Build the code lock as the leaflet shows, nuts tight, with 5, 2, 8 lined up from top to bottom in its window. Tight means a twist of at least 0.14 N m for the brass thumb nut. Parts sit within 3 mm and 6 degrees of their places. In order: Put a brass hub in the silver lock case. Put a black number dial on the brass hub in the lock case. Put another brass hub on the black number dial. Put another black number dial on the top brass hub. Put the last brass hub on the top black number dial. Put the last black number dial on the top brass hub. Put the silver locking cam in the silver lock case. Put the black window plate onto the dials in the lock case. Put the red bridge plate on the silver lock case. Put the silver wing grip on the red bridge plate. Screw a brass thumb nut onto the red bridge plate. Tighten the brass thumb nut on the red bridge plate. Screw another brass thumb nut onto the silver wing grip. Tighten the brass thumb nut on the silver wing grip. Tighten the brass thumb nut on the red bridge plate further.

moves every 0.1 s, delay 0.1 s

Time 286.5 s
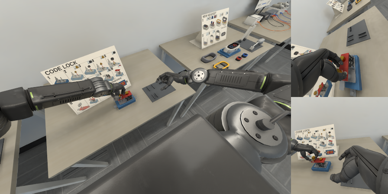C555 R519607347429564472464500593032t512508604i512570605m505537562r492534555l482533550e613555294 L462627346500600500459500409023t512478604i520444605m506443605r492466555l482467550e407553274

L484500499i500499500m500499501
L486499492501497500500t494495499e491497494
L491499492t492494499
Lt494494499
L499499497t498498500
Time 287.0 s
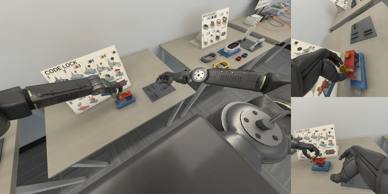C555 R519607347429564472464500593032t512508604i512570605m505537562r492534555l482533550e614554293 L457627346500600500463500407024t512479604i520443605m506442606r492466555l482467550e404551272

Lt501500500
Lt502501500
Lt502501500
hold
hold
L490499494
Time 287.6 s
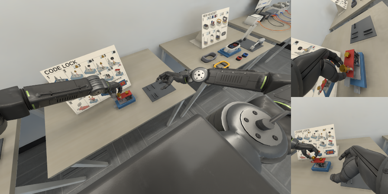C555 R519607347429564472464500593032t512508604i512570605m505537562r492534555l482533550e614554293 L457627346500600500463500407024t512478604i520442605m506442606r492466555l482467550e404551272

L484499490
L492499487500499500500
L507499486500497500500
L523499486500496500500i499506499
L529499489500496500500i499510499
